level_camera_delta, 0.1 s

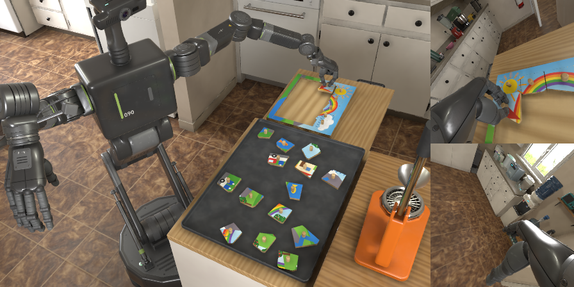R -402 642 536, 0 100 0, 14 0 -99, 96, tips 15 -12 123, 21 106 124, 4 106 125, -13 107 122, -28 104 102. L 415 1085 1510, 0 100 0, -100 0 0, 5, tips 15 -35 124, 24 -55 125, 6 -56 126, -10 -41 59, -22 -41 53. Base. Camera 1102, -6 68 73, 100 8 0

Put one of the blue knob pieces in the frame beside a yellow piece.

R500500500500500500500 L500499499500500500495t499496499i499502499m500503498r500500499l500500500 B500500500
